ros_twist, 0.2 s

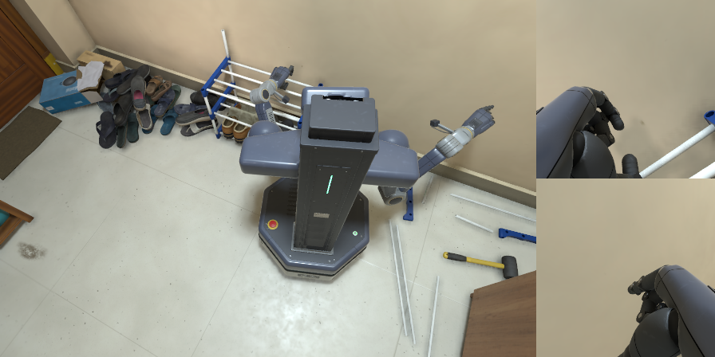R 332 -600 580, 55 -56 -62, 43 -44 78, 70, tips 15 -13 123, 15 102 125, 6 43 75, -10 40 66, -21 39 59. L 559 170 509, 58 -27 -76, -69 33 -64, 18, tips 17 -24 106, 17 -70 107, 7 -44 74, -10 -40 66, -22 -39 59. Base. Camera -553 70 1586, 47 11 -88, 13 -99 -5

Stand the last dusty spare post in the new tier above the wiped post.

right_twist: {linear: {x: 0.001, y: -0.003, z: -0.004}, angular: {x: 0.00, y: 0.00, z: 0.00}}
right_gripper: {position: 0.070}
right_thumb: {thumb_x: 0.000, thumb_y: 0.000, thumb_z: 0.000}
right_index: {index_x: -0.001, index_y: -0.008, index_z: 0.002}
right_middle: {middle_x: 0.000, middle_y: 0.000, middle_z: 0.000}
right_ring: {ring_x: 0.000, ring_y: 0.000, ring_z: 0.000}
right_little: {little_x: 0.000, little_y: 0.000, little_z: 0.000}
left_twist: {linear: {x: -0.001, y: -0.002, z: 0.001}, angular: {x: 0.00, y: 0.00, z: 0.00}}
left_gripper: {position: 0.018}
left_thumb: {thumb_x: 0.000, thumb_y: 0.000, thumb_z: 0.000}
left_index: {index_x: 0.000, index_y: 0.000, index_z: 0.000}
left_middle: {middle_x: 0.000, middle_y: 0.000, middle_z: 0.000}
left_ring: {ring_x: 0.000, ring_y: 0.000, ring_z: 0.000}
left_little: {little_x: 0.000, little_y: 0.000, little_z: 0.000}
cmd_vel: {linear: {x: 0.000, y: 0.000}, angular: {z: 0.00}}
